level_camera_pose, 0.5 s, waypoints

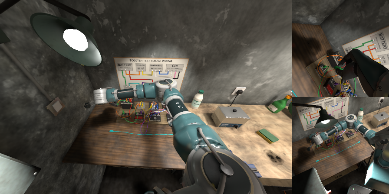R -214 504 493, 28 94 17, -32 -7 95, 0, tips 15 36 124, 16 57 125, 7 45 63, -10 42 56, -22 42 51. Base. Camera 717, 0 66 75, 100 0 0
R446626373528594517468493595000t500500500i500500500m500500500r500500500l500500500 B500500500

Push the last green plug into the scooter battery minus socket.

R448626397550578537454488588000t503525490i505476489
